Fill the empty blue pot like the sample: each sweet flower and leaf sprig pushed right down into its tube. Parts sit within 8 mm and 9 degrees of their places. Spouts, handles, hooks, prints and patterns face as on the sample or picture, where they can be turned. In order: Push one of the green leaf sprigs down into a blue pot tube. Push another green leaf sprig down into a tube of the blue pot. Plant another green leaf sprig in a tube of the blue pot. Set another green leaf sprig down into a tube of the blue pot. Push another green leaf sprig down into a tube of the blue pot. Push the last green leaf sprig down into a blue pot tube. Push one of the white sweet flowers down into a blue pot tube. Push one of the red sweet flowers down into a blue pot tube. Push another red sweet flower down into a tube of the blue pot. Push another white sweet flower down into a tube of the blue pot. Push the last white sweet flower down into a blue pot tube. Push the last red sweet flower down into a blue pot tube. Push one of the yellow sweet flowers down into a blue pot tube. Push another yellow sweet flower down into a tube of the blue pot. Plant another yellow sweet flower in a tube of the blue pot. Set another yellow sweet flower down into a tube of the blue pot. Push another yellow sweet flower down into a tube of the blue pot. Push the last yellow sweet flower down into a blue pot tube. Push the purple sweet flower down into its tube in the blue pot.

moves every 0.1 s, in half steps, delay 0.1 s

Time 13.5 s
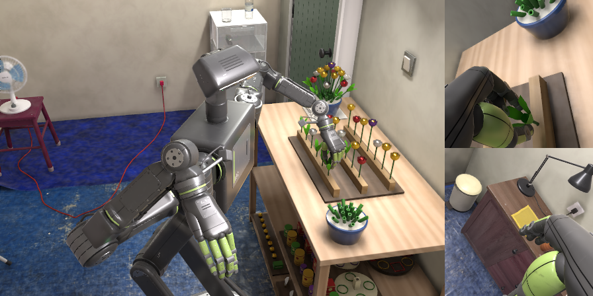C532 R495677431500600500557500418096t515488623i521606624m504606625r487607622l472604602e425680442 L601757631500600499451501587012t515472625i515435626m506457574r490460566l479461559e529681682

Lt501490499i501509499m500500497r500500497l500500497
L502484499m500500497r500500497
L502460499m500500497r500500497l501499498e487504501
L504434495t500493498i501508498m500500497r500500497l501499498e480502503
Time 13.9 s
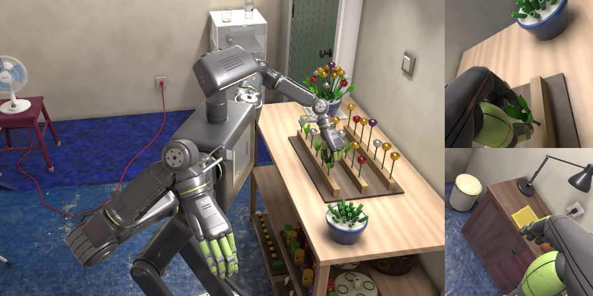C532 R495677431500600500557500418096t515488623i521606624m504606625r487607622l472604602e425680442 L602755631500600499451501587009t515470625i515435626m506457570r490460562l479461556e528681682

L506414487501498502500t500494498i501506498r500499498l500499498e487500501
L515418467503490505500m500499499
L528440443507480512500
L536460426509472515500i500506499l500500501
